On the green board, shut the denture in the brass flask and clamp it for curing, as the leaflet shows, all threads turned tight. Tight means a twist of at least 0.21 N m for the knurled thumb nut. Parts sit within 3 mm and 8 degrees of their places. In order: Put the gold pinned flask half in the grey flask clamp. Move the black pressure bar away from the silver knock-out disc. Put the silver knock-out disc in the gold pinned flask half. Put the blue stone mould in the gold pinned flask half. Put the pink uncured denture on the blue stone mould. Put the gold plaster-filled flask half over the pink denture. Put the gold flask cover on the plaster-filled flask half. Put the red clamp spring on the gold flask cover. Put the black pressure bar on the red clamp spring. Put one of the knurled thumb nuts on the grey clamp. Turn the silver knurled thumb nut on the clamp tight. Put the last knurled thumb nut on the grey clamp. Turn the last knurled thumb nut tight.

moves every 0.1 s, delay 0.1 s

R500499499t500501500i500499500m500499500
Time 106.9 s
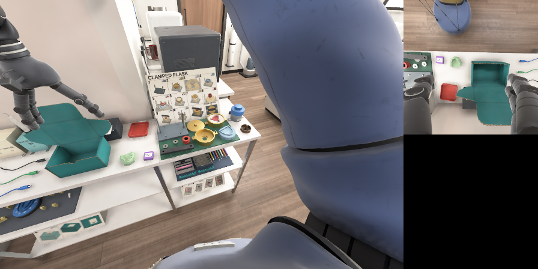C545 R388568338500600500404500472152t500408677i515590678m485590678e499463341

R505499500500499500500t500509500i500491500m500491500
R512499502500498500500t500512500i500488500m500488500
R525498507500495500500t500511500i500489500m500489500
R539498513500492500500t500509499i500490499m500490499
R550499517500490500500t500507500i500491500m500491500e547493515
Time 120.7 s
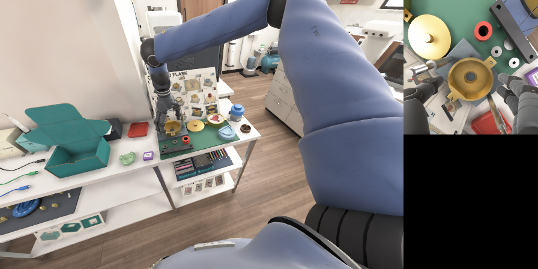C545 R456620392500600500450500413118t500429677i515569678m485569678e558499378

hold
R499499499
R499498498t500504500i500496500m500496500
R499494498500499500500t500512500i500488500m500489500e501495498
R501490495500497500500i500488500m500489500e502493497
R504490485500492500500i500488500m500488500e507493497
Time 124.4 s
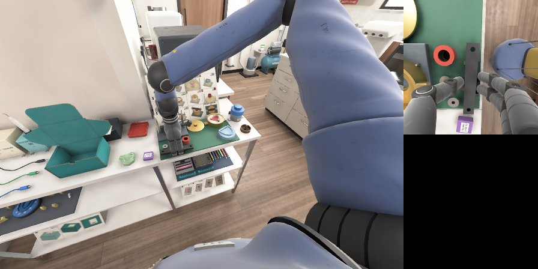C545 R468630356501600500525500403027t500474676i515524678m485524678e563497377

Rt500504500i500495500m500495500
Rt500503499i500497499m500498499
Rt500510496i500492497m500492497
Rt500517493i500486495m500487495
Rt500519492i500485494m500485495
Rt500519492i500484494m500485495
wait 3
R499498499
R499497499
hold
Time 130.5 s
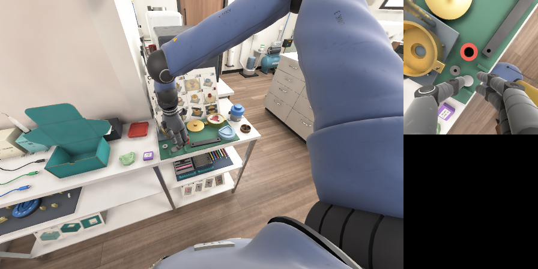C545 R466624359501600500575500434022t500477677i515521678m485521678e563490374

R494503498
hold
R500499499500500500500
hold
R499500498
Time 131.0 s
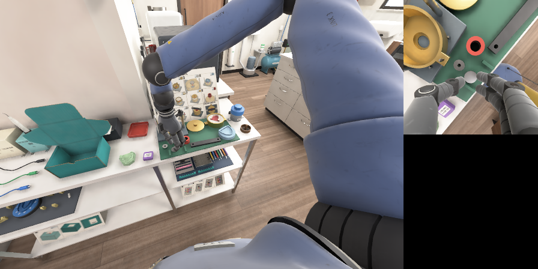C545 R464625359500600500577500436023t500476677i515522678m485522678e561491374

R499505498
R500511498
R500513498
R499511498
R499506499500500500500
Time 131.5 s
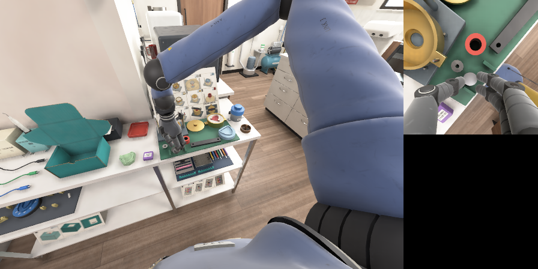C545 R464630359500600500577500436023t500476677i515522678m485522678e560495376

hold
hold
hold
Rt500506500i500495500m500495500
hold
Rt500506500i500495500
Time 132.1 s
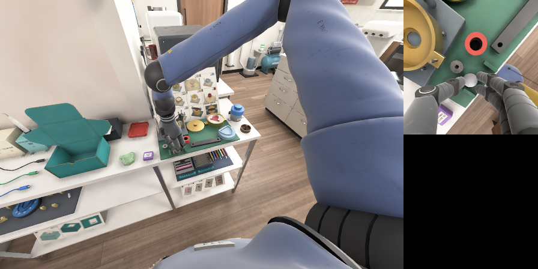C545 R464631359500600500577500436016t500480677i515519678m485519678e560495376

Rt500506500i500495500m500495500
Rt500506500i500495500m500495500
Rt500506500i500499500m500499500
Rt500502499i500498499m500499499
Rt500505497i500495498m500496498
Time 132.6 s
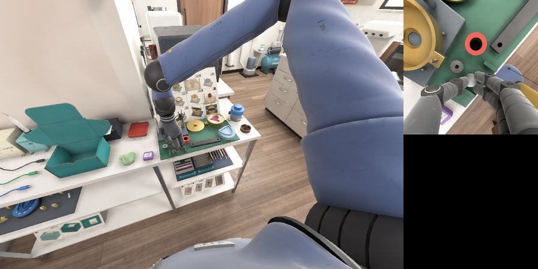C545 R464630359500600500577500436009t500485678i515516679m485517679e560495376

Rt500508496i500492497m500492497
Rt500511495i500490496m500491497
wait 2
R500493499
R499486501
R498474509e507485493
R497464519500501500500e510480490
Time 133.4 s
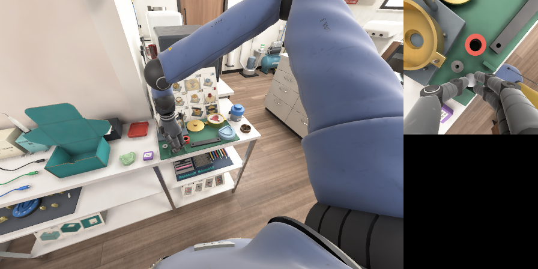C545 R464627359500600499577500436009t500485677i515516679m485517678e561491374

R494460529500502500500e509481490
R491463538500503500500e504485491
R487475545
R484489549501502499500
R484506544501502499500
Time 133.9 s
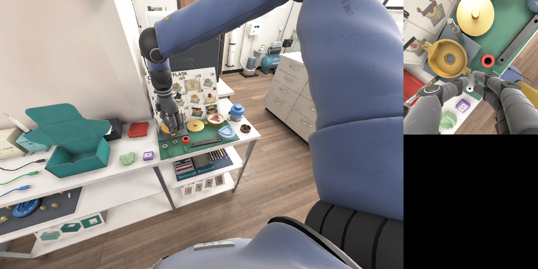C545 R460610380500600499575500434009t500485677i515516679m485517678e561485371

R488518534501502500500e483515509
R493521519501502500500
R497517506
R500509499
R500503498
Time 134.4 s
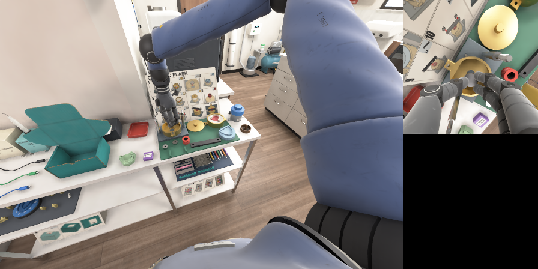C545 R456618392501600499573499431009t500485677i515516679m485517678e556491374

hold
hold
hold
hold
R500503498
R500508498
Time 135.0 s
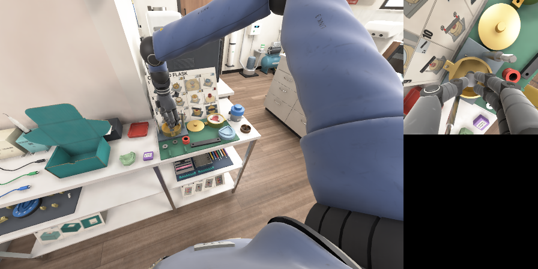C545 R456619392500600500573500431009t500485677i515516679m485517678e556492375

R499511499
R499511499
R499508499
R500506499
hold
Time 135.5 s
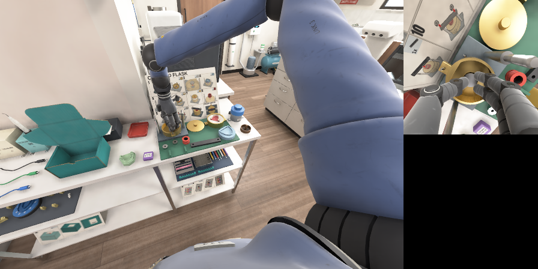C545 R456625392500600500573499431009t500485677i515516679m485517678e555495376

R499500498
hold
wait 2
Rt500507497i500493498m500494498
Rt500501499i500498499m500498499
Rt500497499i500501499m500500499
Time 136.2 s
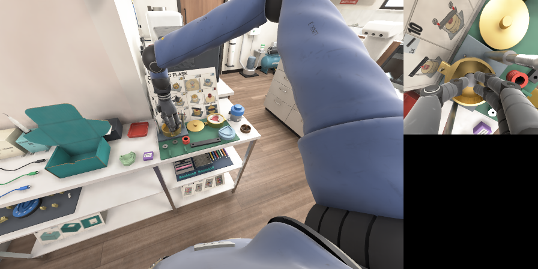C545 R456626392500600500573500431009t500485677i515516679m485517678e555496376

Rt500496500m500501500
Rt500496500i500502500
Rt500498500
hold
hold
R500491499t500492500i500509500m500509500
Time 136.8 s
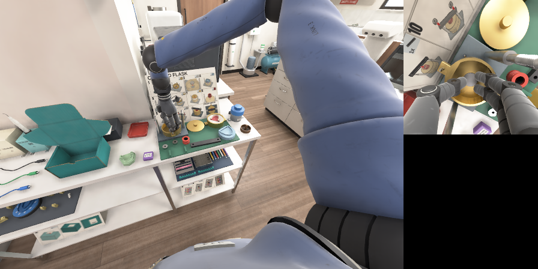C545 R456626392500600500573500431014t500481676i515518678m485517678e555496376

R500482498t500483500i500517500m500517500
R503470495500501500500t500476500i500521500m500521500e509483492
R508463489500502500500t500477500i500523500m500523500e514479489
R518468476500502500500e525482489
R528480464500502500500e533489491
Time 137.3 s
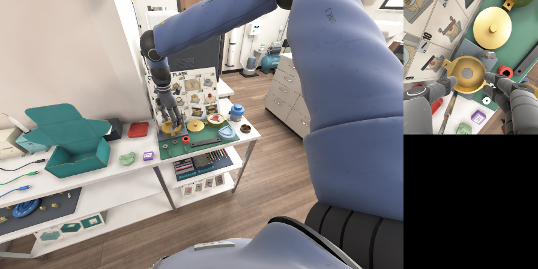C545 R459613389500600500572500430063t500456677i515541678m485541678e559488373

R538492463500503500500e540495493
R546500468m500502500
R552505484499502499500i500501500
R555507500499503499500e553509493
R557508508499503499500e554511491
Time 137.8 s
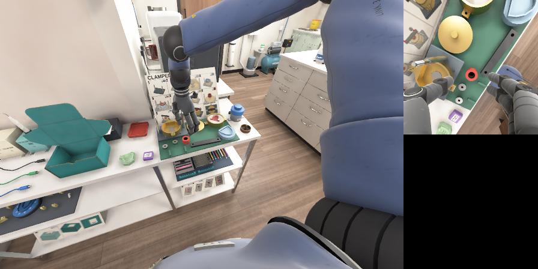C545 R482611376499600501568501427073t500451676i515547678m485547678e581485368

R557508510499502499500e554513489
R556508511500502499500e553514487
R556507511500503499500e552514484
R556507511500503499500e550515482
R555507511500502499500e549516481
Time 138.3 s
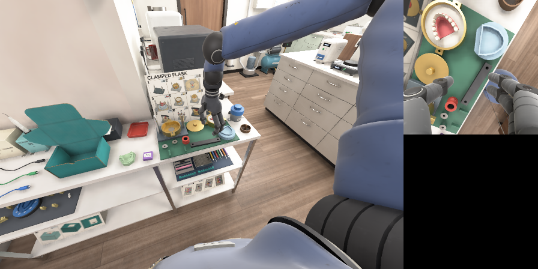C545 R513616382499600500565500424074t500451676i515547678m485547678e610491361

R550507510500502499500e543515482
R543506509e536515484
R528506505501501499500e523511489
R513506502501501499500
R503502500
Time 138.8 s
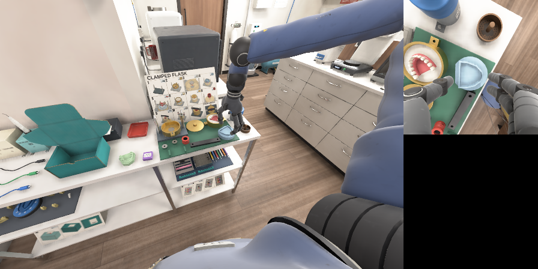C545 R534620387499600500563501422074t500451676i515547678m485547678e631499352

hold
hold
hold
R499505499
R499511498500501499500
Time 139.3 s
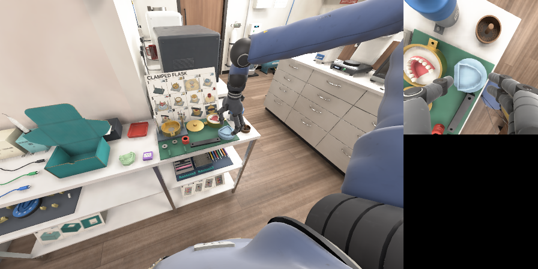C545 R535622387500600500562500422074t500451676i515547678m485547678e632500352

R499513498
R499510499
R499505499
hold
hold
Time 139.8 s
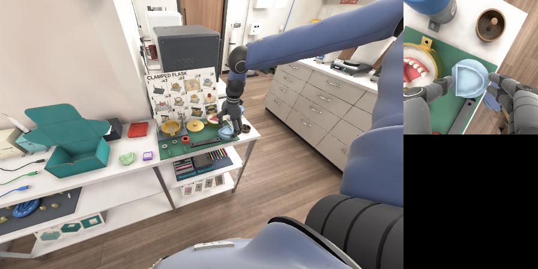C545 R535627387500600500562500421074t500451676i515547678m485547678e630502354

Rt500504500i500496500m500496500
Rt500505500i500495500m500495500
R500498499t500505500i500495500
Rt500505500i500495500m500495500
Rt500505500i500495500m500495500
Rt500501500i500499500m500499500
Rt500508499i500494499m500494499
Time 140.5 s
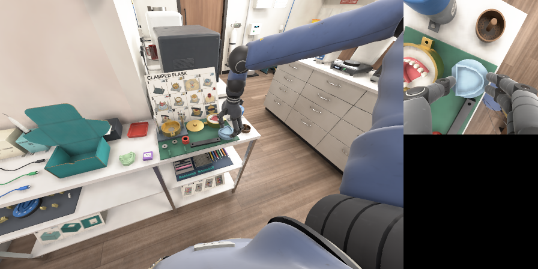C545 R535626387500600500562500421062t500458676i515542678m485542679e631502354

Rt500516497i500488498m500488498
Rt500522495i500483496m500483496
hold
Rt500522495i500481496m500481496
Rt500521495
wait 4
R499493499
R498486498
R491478497500501500500
R482474495500503500500e488486501
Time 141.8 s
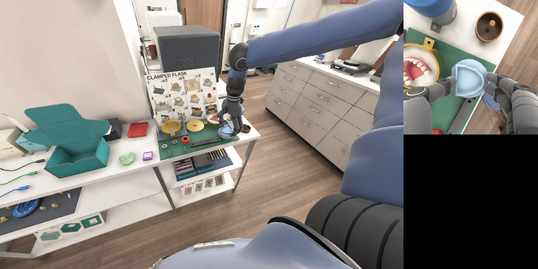C545 R535623386500600500561500421061t500458676i515542678m485542679e631501353

R466477492500504500500e475483508
R453484489500505500500e464485516
R445486488500506500500e457486519
R445487488500506500500e456487518
R446487487500506501500e456489515
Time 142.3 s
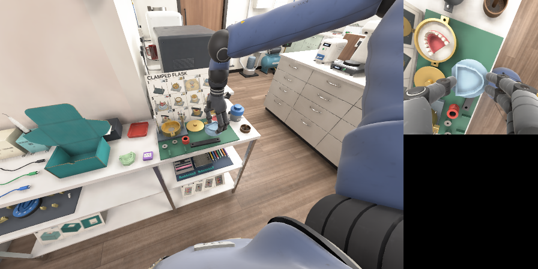C545 R510613381501600500553499415061t500458676i515542678m485542679e610490361

R446486486500505501500e456490514
R446486486500505501500e455492513
R445487487500506501500e454494512
R446487488500506501500e454494509
R449488491500505501500e457495507
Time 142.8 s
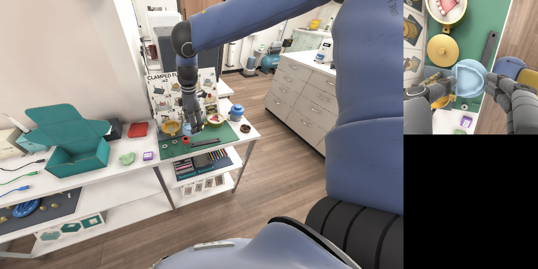C545 R481607375501600500544500410061t500458676i515542678m485542679e583484367

R457491503500505501500e463499507
R464494518500505501500e468503507
R466497531500505501500e469506508
R467500536500505500500e468508508
R474507530500505500500e474511508
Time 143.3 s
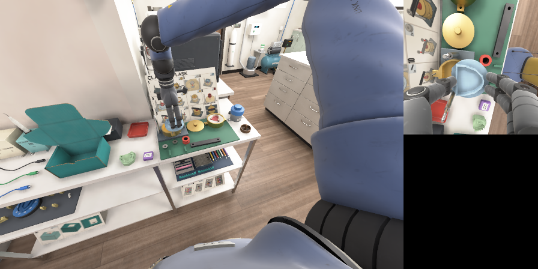C545 R460605386501600499535499406061t500458676i515542678m485542679e563485371

R483514519501504501500e484514508
R493516508
R499514501
R500508499
hold
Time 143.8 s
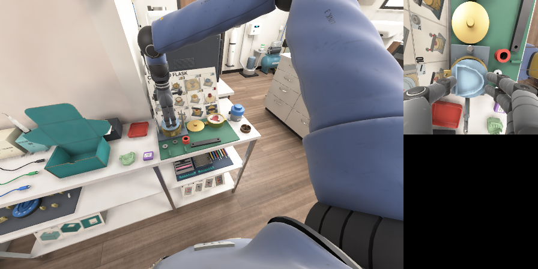C545 R456613391500600499531499405061t500458676i515542678m485542679e558489373

hold
hold
R500502498
R500507498
R500509499
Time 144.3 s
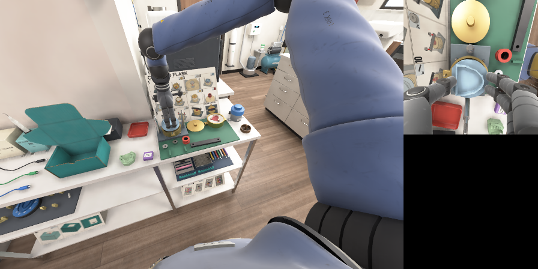C545 R456614391500600500532500405061t500458676i515542678m485542679e558490374

R500509499501500499500
R500510498
R499510498
R499505499
R500500499
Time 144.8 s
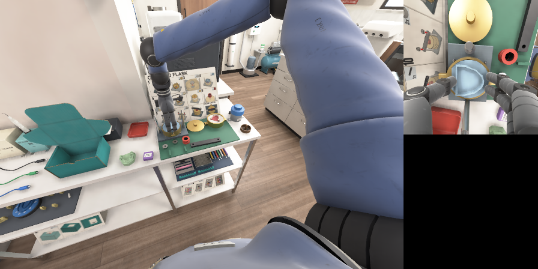C545 R456620391501600500532500405061t500458676i515542678m485542678e557494375

hold
R500499499500500500500
Rt500516496i500486497m500486497
Rt500506499i500495499m500495499
Rt500499500i500501500m500501500
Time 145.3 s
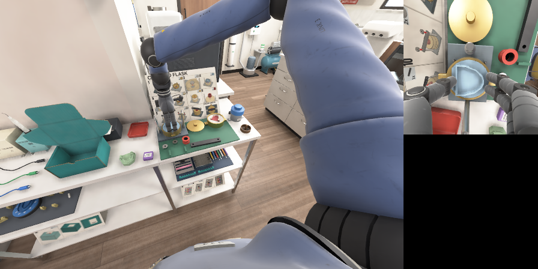C545 R456620391500600500532500405062t500458676i515542678m485542678e557494376

R499499498t500498500i500502500m500502500
Rt500496500i500504500m500504500
hold
Rm500504500
Rm500503500
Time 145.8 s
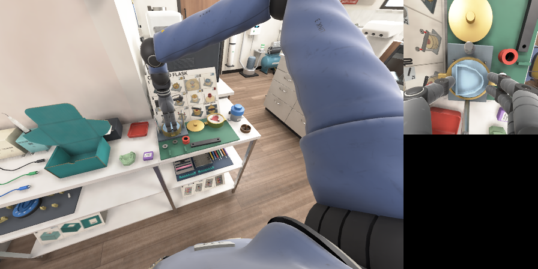C545 R456620391500600500532500405069t500454676i515545678m485545678e557494376

hold
R500497499m500502500
R500495499i500501500m500501500
R499492499m500499500
R499491499t500499500
R499493499
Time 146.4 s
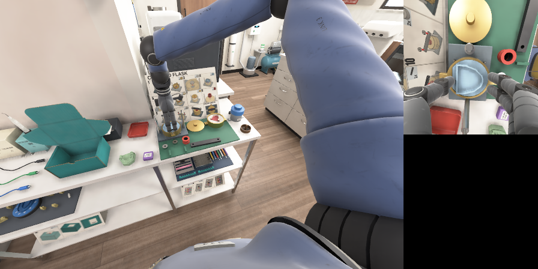C545 R456618391500600500532500405070t500454676i515546678m485547678e558493375

Rm500499500
hold
hold
R499492498500497500500t500508500i500491500m500492500e500495498
R501485496500493500500t500512500i500488500m500488500e502489495
R508481488500483500500t500512500i500488500m500488500e510484492
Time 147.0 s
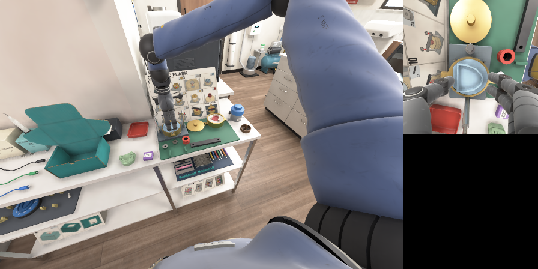C545 R456616391500600500535500406064t500456676i515543678m485543678e558490373

R516482479500472500500t500512500i500487500m500487500e518483490
R525487472500465500500t500512500i500487499m500487499e525484489
R532495470500461500500t500512500i500487500m500487500e530488490
R538500482499459500500i500493500m500492500e534492491
R542501498499458499500t500505499i500496499m500496499e537494491
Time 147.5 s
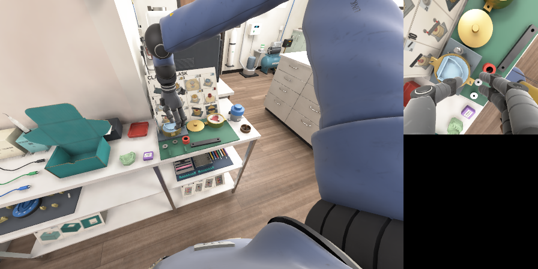C545 R469610379500600501581501441026t500475676i515524678m485524678e572481368

R543502516499460499500t500502500i500497500m500497500e537497491
R544503528500462499500t500504499i500496499m500496499e535500492
R543503534500463500500t500511496i500491497m500491497e532501492
R540503534500464500500t500501500i500499500m500499500
R539503535500464499500t500505499i500495499m500496499
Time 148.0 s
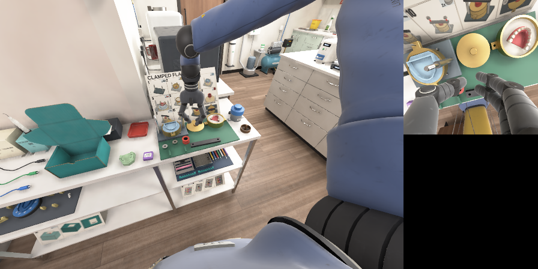C545 R492612392499600500599501511010t500484674i515516676m485517676e590480362

R539502535501464499500t500496502i500503501m500503501
R539502534501464499500t500498502i500501501m500501501e517499493
R540502534501464499500e514498493
R536502532501466500500i500501501e517507498
R531502528501470500500e522520504
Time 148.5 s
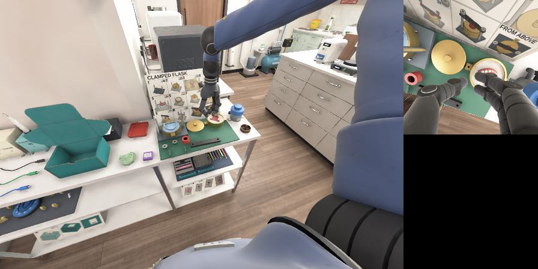C545 R514614411500600500571501570015t500481677i515518678m485518678e601480359

R523504520501478499500e518524507
R512505510501487499500e511519506
R503503502500494499500e503512505
R499499499
hold
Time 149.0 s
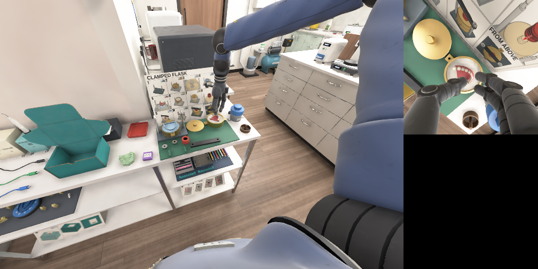C545 R522616418500600499548501588015t500481677i515518678m485518678e606488360

hold
R500506499e505514506
R501514499e508525510
R501516499e506522509
R499512499501500500500
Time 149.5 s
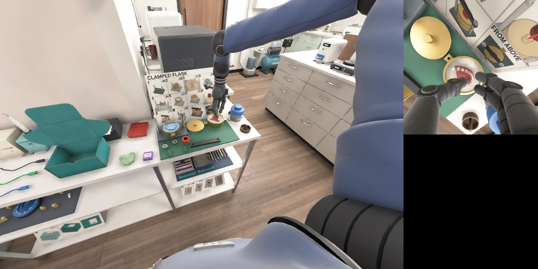C545 R523620419500600499548501588015t500481677i515518678m485518678e608494363

R498505499
hold
hold
hold
Rt500505500i500496500m500496500
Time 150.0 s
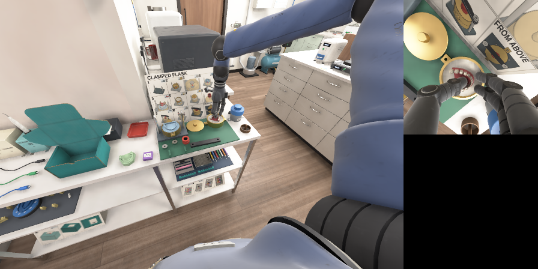C545 R523623419500600500548500588015t500481677i515518678m485518678e608495364

Ri500495500
Rt500506500i500495500m500496500
Rt500506500i500495500m500495500
Rt500506500i500495500
Rt500505500i500495500m500495500
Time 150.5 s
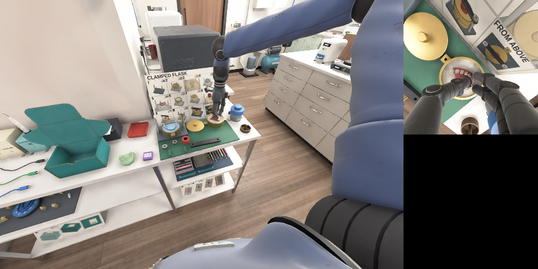C545 R523623419500600500548500588001t500489677i515512678m485512678e608495364

Rt500501500i500499500m500495500
Rt500503498i500498498m500499499
Rt500506497i500495498m500497498
Rt500510495i500493497m500496497
Rt500509496m500495498
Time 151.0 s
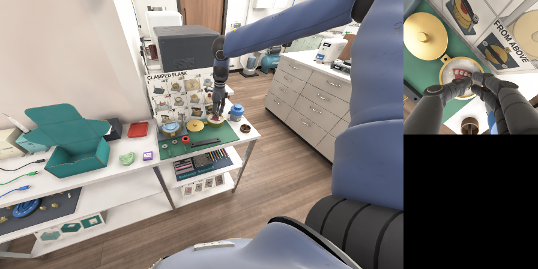C545 R523623419500600500548500588000t500490677i515511678m485511678e608495364

hold
hold
hold
hold
R500493499
R500488499
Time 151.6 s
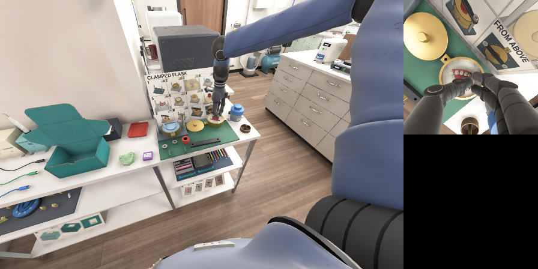C545 R523623419500600500548500588000t500490676i515511678m485511678e608495363

R499484498
R499484498
R499489499
hold
hold
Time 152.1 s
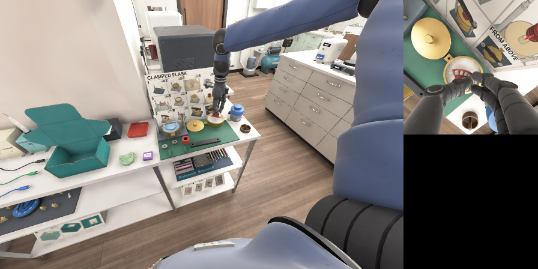C545 R522617419500600500548500588000t500490676i515511678m485511678e609492362

hold
hold
R497492496500507500500
R492487492500515500500
R481488482500524500500e497507505
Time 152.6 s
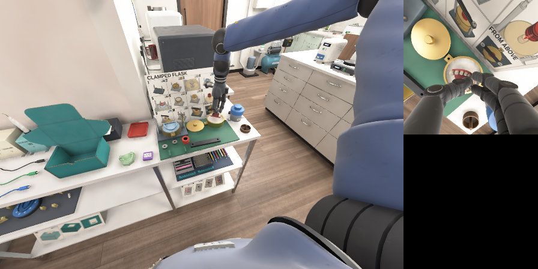C545 R522615418500600500554500584000t500490676i515511678m485511678e609492362

R470492472500531499500
R464495468500535499500
R463496468500536500500
R463496467500536501500
R464495467500536501500e481503509
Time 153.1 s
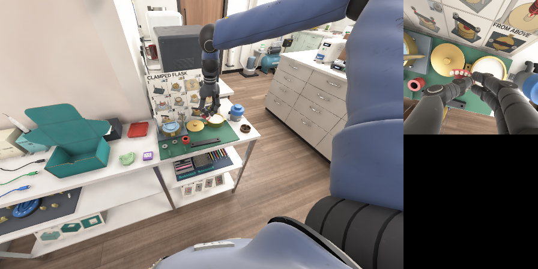C545 R507613405501600500590499545000t500490676i515511678m485511678e603494366

R464495466499536500500e477501509
R464496467499535500500e476501509
R462496467500536500500
R462495468500536501500
R460496471500538501500
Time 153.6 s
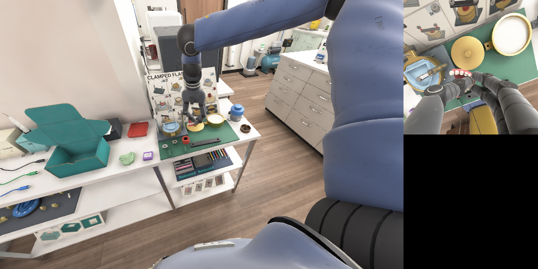C545 R486611386501600500596499472000t500490676i515511678m485511678e587494371

R459496476500539501500e465504510
R458497487499541500500e464503509
R461497501499543500500e466503507
R465499516500542500500e465489499
R467502526501540501500e466488498
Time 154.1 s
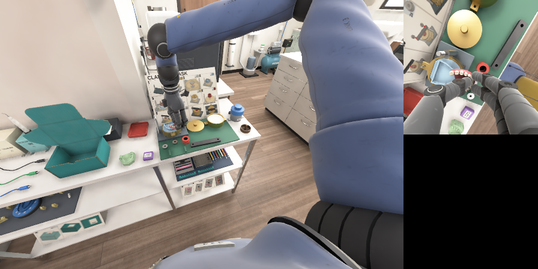C545 R467610379501600499557499418000t500490676i515511678m485511678e571495375

R476506522501530501500
R489511512500520501500
R498510504500511501500
hold
hold
